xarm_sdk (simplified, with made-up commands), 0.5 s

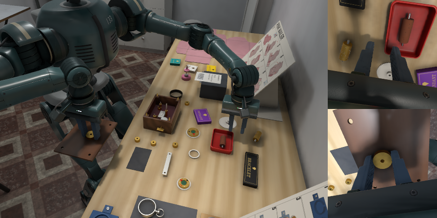R 319 -215 133, 0 -1 -100, -92 -40 0, 29. L 622 163 66, 8 2 -100, -95 -30 -8, 29. Base. Camera 804 -472 646, -48 60 -63, 77 64 2
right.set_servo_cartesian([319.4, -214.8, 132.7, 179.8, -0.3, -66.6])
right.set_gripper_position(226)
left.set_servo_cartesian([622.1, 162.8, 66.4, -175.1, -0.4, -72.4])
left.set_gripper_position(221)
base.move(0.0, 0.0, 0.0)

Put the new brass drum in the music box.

right.set_servo_cartesian([319.4, -214.8, 133.1, 179.8, -0.3, -66.6])
right.set_gripper_position(1)
left.set_servo_cartesian([670.1, 233.8, 65.5, -165.8, -0.5, -86.1])
base.move(-0.1, 0.0, 0.0)
